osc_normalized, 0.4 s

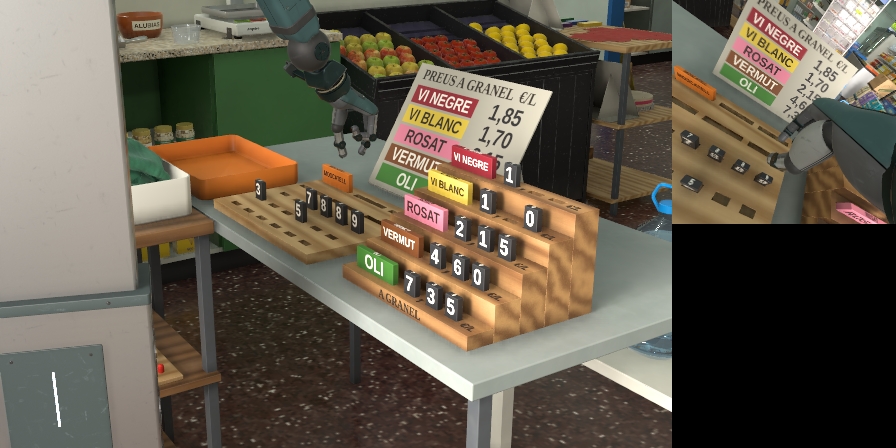R 368 -523 953, 15 6 -99, 28 -96 -1, 13, tips 15 27 124, 15 67 125, 7 43 74. Base. Camera -1323 -152 1398, 93 -18 -33, -20 -98 -1

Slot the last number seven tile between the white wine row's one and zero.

[0.510, 0.229, -0.176, 0.065, -0.166, -0.002, 0.74, 0.000, 0.000, 0.000, 0.000, 0.000, 0.000, 0.000, 0.000, 0.000, 0.000, 0.000, 0.000]
